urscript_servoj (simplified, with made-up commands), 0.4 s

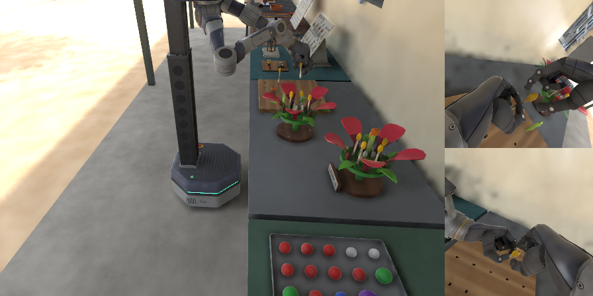R joints 65 65 -82 109 49 -60 48, 532 -190 1049, 15 30 -94, 99 -1 15, 16, tips 15 25 124, 15 70 126, 6 44 75, -9 41 66, -21 39 60. L joints -47 81 122 57 -24 -77 -39, 539 -184 1000, -40 -85 -35, -91 40 7, 0, tips 18 -37 106, 19 -53 108, 6 -45 64, -10 -42 57, -22 -41 52. Torso joints 649. Base. Camera 272 -1591 1519, -8 81 -58, 100 9 -2
right: servoj([1.1291, 1.1366, -1.4363, 1.9063, 0.8619, -1.0386, 0.8380])
right: rq_move(212)
right: set_thumb([0.015, 0.025, 0.124])
right: set_index([0.015, 0.070, 0.126])
right: set_middle([0.006, 0.044, 0.075])
right: set_ring([-0.009, 0.041, 0.066])
right: set_little([-0.021, 0.039, 0.060])
left: servoj([-0.8203, 1.4057, 2.1364, 0.9953, -0.4183, -1.3379, -0.6825])
left: rq_move(255)
left: set_thumb([0.018, -0.037, 0.106])
left: set_index([0.019, -0.053, 0.108])
left: set_middle([0.006, -0.045, 0.064])
left: set_ring([-0.010, -0.042, 0.057])
left: set_little([-0.022, -0.041, 0.052])
set_torso([0.649])
set_base([0.000, 0.000, 0.0000])

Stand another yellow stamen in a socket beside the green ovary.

right: servoj([1.1270, 1.1295, -1.4411, 1.8994, 0.8539, -1.0320, 0.8360])
right: rq_move(230)
right: set_thumb([0.015, 0.029, 0.125])
right: set_index([0.015, 0.065, 0.126])
right: set_middle([0.006, 0.043, 0.074])
right: set_little([-0.021, 0.039, 0.059])
left: rq_move(254)
left: set_thumb([0.018, -0.041, 0.104])
left: set_index([0.020, -0.049, 0.106])
left: set_middle([0.006, -0.045, 0.065])
left: set_ring([-0.011, -0.042, 0.057])
left: set_little([-0.021, -0.041, 0.052])
set_base([0.000, 0.000, 0.0001])
